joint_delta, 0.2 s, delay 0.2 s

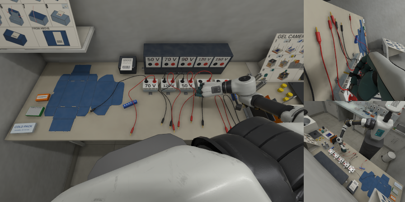R joints -35 68 84 -34 47 23, 339 -418 102, 60 6 -80, 4 99 11, 0, tips 18 36 106, 19 56 108, 6 45 63, -11 43 55, -22 42 51. Torso joints 429. Base. Head -20 60. Camera 53 -29 714, 46 -17 -87, -34 -94 0

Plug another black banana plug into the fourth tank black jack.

R564419519714294143501t504528478i507472474m500499501r500500500l500500500 B500500500
